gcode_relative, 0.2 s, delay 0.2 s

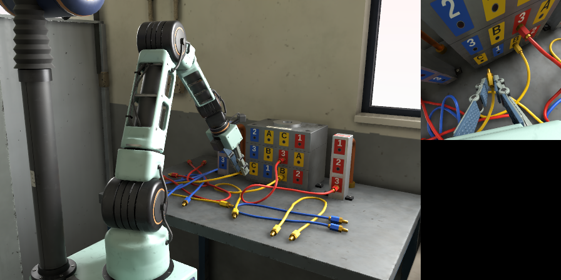R 625 94 71, 53 -13 -84, -23 -97 0, 16. Base. Camera -515 -555 474, 81 55 -23, 56 -83 0

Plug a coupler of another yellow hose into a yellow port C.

G91 G1 X7.4 Y-1.4 Z-4.0 A-0.4 B-0.4 C4.1 S0.0
